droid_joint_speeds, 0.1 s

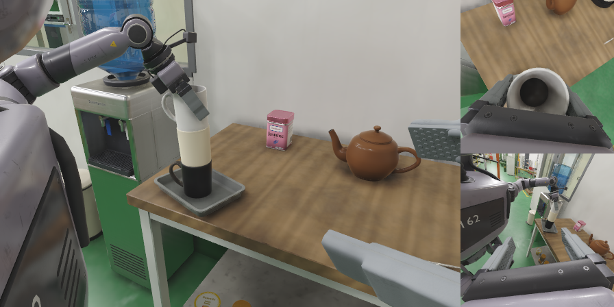R joints 66 27 -24 98 -56 88 -58, 377 -71 374, -31 91 -27, 82 40 41, 94. L joints 88 108 -66 111 -85 78 10, 359 541 238, 54 2 -84, 8 -100 3, 94. Torso joints 340. Camera 232 -209 488, 24 86 -44, 96 -27 -1

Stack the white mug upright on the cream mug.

[-0.07, 0.02, 0.00, 0.03, -0.01, -0.01, -0.04, 0.00, 0.65, -0.19, -0.12, -0.10, -0.07, 0.55, 0.05, 0.00, 0.022]
